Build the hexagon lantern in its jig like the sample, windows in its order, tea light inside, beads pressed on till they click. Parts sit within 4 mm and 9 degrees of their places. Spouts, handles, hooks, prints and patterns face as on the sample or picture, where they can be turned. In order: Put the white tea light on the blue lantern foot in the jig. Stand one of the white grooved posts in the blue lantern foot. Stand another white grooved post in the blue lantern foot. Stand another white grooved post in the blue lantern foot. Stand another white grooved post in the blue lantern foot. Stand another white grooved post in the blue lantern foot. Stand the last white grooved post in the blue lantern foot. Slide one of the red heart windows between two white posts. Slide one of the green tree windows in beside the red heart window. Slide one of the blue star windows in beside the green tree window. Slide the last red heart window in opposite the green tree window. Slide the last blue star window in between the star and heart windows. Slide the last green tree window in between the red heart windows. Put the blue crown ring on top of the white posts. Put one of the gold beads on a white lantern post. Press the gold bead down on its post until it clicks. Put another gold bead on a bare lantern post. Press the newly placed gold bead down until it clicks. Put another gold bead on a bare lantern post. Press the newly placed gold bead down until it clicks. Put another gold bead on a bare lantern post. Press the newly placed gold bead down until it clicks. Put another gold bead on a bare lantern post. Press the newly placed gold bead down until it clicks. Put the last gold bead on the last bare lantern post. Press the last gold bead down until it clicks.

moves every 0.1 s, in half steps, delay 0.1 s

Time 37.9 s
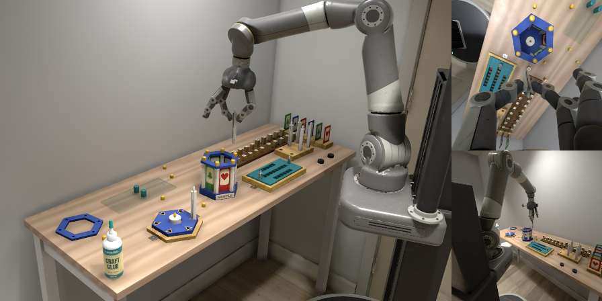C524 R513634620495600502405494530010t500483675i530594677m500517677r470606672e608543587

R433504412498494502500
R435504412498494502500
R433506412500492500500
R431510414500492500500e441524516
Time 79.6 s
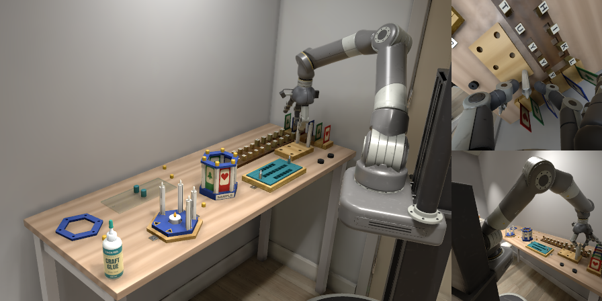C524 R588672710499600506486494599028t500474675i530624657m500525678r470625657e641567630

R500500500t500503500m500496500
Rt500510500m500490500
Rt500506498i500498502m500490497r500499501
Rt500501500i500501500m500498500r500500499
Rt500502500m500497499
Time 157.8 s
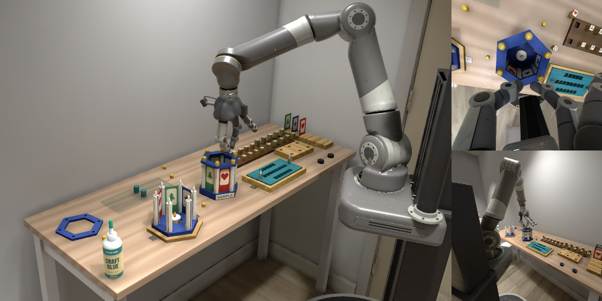C524 R513653605506599508548490587012t500481676i530622659m500516678r470624657e601548597

R557504589498468498500e545492506
R557504587498468498500e541496508
R557504587498468500500e539498510
R557504589500468500500e539500512
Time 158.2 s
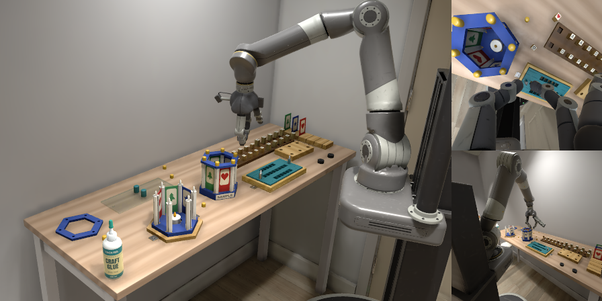C524 R525653624504600507526492596012t500481676i530622659m500516678r470624657e611546598

R557504589500468500500e536502516
R557506589498466500500e534506521
R557506589498466500500e535510527
R557508589500468500500e535512531
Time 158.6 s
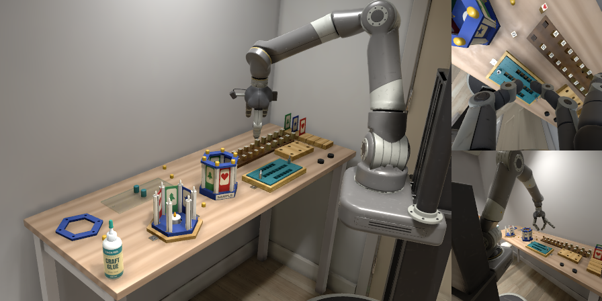C524 R539655647501600506497494600012t500481676i530622659m500516678r470624657e622548603

R557508589502468500500e535514533
R557508587500468500500
R557508589500468500500
R555508589500468500500
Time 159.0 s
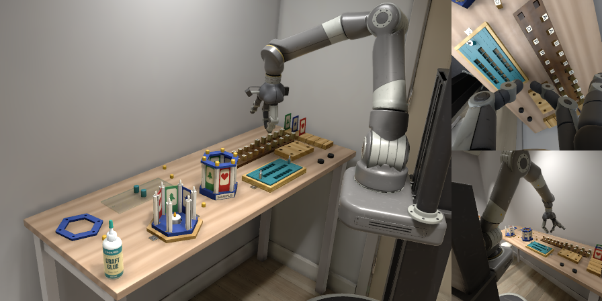C524 R550656664499600506475494597012t500481676i530622659m500516678r470624657e628550609

R557508589502468502500e536528541
R557510587502470502500e538532540
R557510587502470500500e532534541
R555510587502472500500e528536541
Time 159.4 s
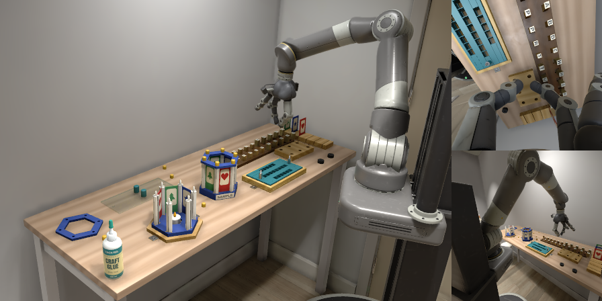C524 R563658683497600506453493588012t500481676i530622659m500516678r470624657e636556618

R555512589502474502500
R559512589500474502500
R557512589502476500500
R555512587502480500500
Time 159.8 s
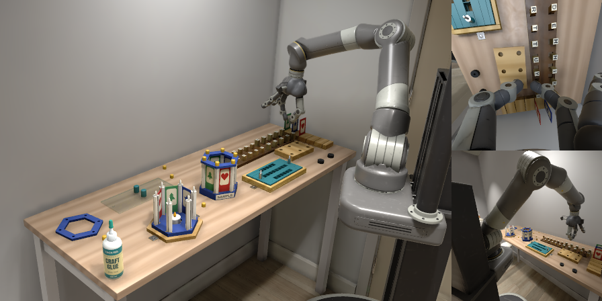C524 R576660703494600505435493576012t500481676i530622659m500517678r470624657e642565627

R555514587502484500500e512548541
R555514587502488500500e510552541
R555516585e502550540
R550516577e496548537
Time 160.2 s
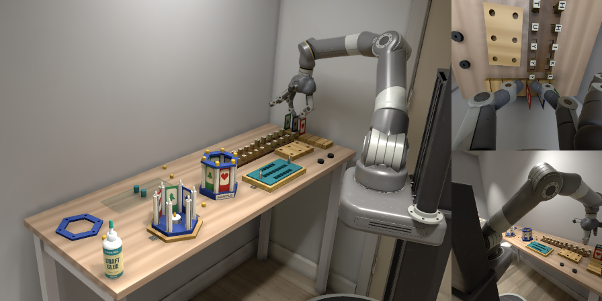C524 R588664722494600505426492567012t500481676i530622659m500517678r470624657e644576637

R538516558502500500500
R526514538
R512506517
hold
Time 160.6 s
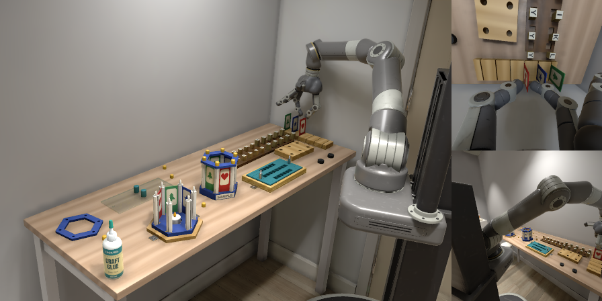C524 R597667736493600505426492566012t500481676i530622659m500517678r470624657e643585644

hold
hold
R498516502
R498532502
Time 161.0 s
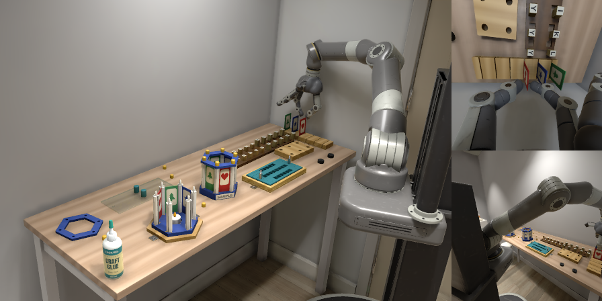C524 R597667736494600505426492566012t500481676i530622659m500517678r470624657e643585644

R498536500
R500526500
R502514500
R500506498
